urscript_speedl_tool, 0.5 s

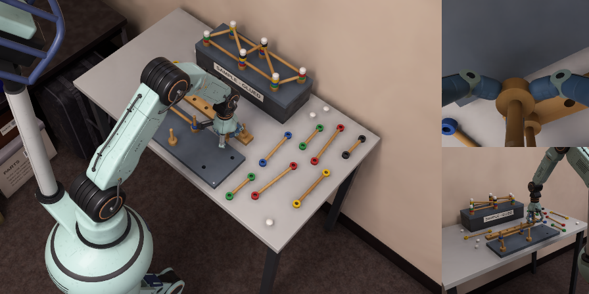R 7 1515 1040, 0 100 1, 20 -1 98, 28, tips 0 -22 132, 19 11 132, -19 11 132. Base. Camera 1576, 0 83 55, 100 1 0

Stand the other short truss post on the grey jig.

speedl(in_tool([-0.066, -0.093, 0.019, 0.00, 0.00, -0.45]), a=5)
rq_move(232)
set_thumb([0.000, 0.000, 0.000])
set_index([0.000, 0.000, 0.000])
set_middle([0.000, 0.000, 0.000])
set_base([0.000, 0.000, 0.000])
